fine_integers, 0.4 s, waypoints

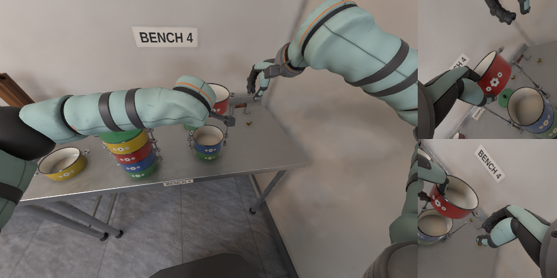R 505 -233 331, 18 2 -98, 98 9 18, 18, tips 13 24 105, 18 55 105, 4 54 105. L 524 -93 265, 36 -10 -93, -89 26 -37, 1, tips 12 -30 104, 18 -42 105, 4 -45 104. Base. Camera 160 -20 524, 68 -17 -71, -21 -98 3
50546,-23284,33138,20374,22262,2037,1789,1265,2383,10491,1753,5457,10514,390,5408,10502,52404,-9253,26474,-17281,23001,-4451,91,1222,-3002,10440,1810,-4238,10506,369,-4469,10435,0,0,0

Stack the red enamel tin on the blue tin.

50543,-23260,33148,20366,22256,2043,1811,1275,2361,10494,1751,5462,10512,393,5333,10498,52401,-9232,22920,-17213,23220,-4183,0,1338,-3858,10217,1772,-3962,10389,369,-4271,10334,8,3,1
